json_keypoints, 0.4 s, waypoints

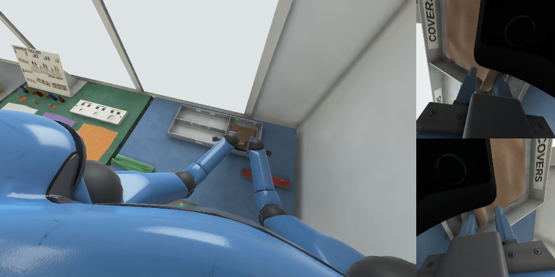R 610 -95 51, 54 0 -84, 84 0 54, 33. L 610 27 51, 54 0 -84, -84 0 -54, 33. Base. Camera 95 20 898, 49 15 -86, 29 -96 0
{"right": {"points": [545.4, -94.9, 151.8, 587.6, -94.6, 36.4, 632.1, -94.7, 64.7]}, "left": {"points": [545.3, 27.1, 152.0, 587.5, 27.3, 36.6, 632.0, 27.5, 64.9]}, "base": [0.0, 0.0, 0.000]}

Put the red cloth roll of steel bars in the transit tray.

{"right": {"points": [550.3, -95.5, 198.3, 563.3, -95.5, 76.2, 613.3, -95.6, 92.9]}, "left": {"points": [550.9, 27.9, 198.5, 563.8, 28.0, 76.3, 613.8, 28.1, 93.0]}, "base": [0.2, -0.2, 0.000]}
